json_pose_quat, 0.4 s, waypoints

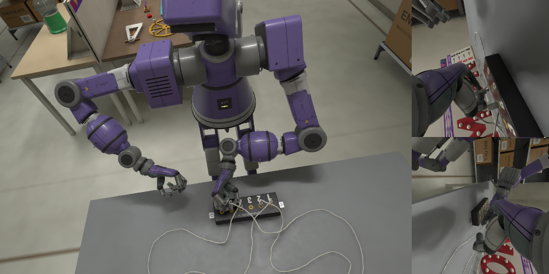R 289 -234 90, 74 19 -65, -25 97 -1, 12, tips 17 28 106, 17 66 108, 7 44 75, -10 40 66. L 364 -37 66, 83 37 -42, -41 91 -1, 1, tips 19 -34 106, 19 -56 108, 7 -44 63, -10 -43 56. Base. Camera 736 -30 941, -64 -6 -77, 9 98 -15
{"right": {"position": [0.289, -0.234, 0.090], "rotation": [0.418, -0.117, 0.900, 0.048], "gripper": 0.012, "thumb": [0.017, 0.028, 0.106], "index": [0.017, 0.066, 0.108], "middle": [0.007, 0.044, 0.075], "ring": [-0.010, 0.040, 0.066]}, "left": {"position": [0.364, -0.037, 0.066], "rotation": [0.527, -0.179, 0.824, 0.109], "gripper": 0.001, "thumb": [0.019, -0.034, 0.106], "index": [0.019, -0.056, 0.108], "middle": [0.007, -0.044, 0.063], "ring": [-0.010, -0.043, 0.056]}, "base": [0.000, 0.000, 0.000]}

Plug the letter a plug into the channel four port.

{"right": {"position": [0.288, -0.234, 0.090], "rotation": [0.421, -0.116, 0.898, 0.049], "thumb": [0.017, 0.028, 0.107], "index": [0.018, 0.066, 0.108]}, "left": {"position": [0.363, -0.037, 0.055], "rotation": [0.526, -0.179, 0.824, 0.109], "gripper": 0.000, "thumb": [0.019, -0.038, 0.104], "index": [0.019, -0.052, 0.105], "ring": [-0.010, -0.043, 0.057]}}
